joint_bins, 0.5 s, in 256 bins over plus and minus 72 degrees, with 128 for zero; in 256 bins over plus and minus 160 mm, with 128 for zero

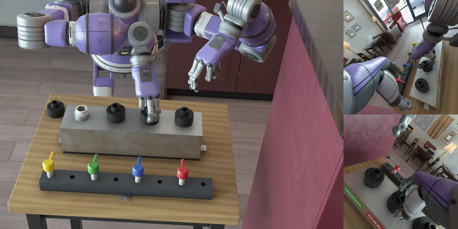R joints 144 16 -92 107 71 -84 85, 508 65 955, 0 0 -100, 99 13 0, 46, tips 12 16 124, 24 77 125, 6 77 125, -10 41 57. L joints 122 49 -41 93 95 -100 -6, 528 212 1077, 0 0 -100, -63 78 0, 71, tips 16 -3 125, 23 -90 126, 7 -90 126, -10 -40 66. Torso joints 286. Base. Camera 1550 -22 1789, -77 11 -63, 10 99 5

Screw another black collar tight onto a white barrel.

128 128 128 128 128 128 128 124 119 105 133 130 139 130 128 139 131 128 128 127 128 128 128 128 128 128 128 190 128 128 128 128 128 128 128 128 128 128 128 128 128 128 128 128
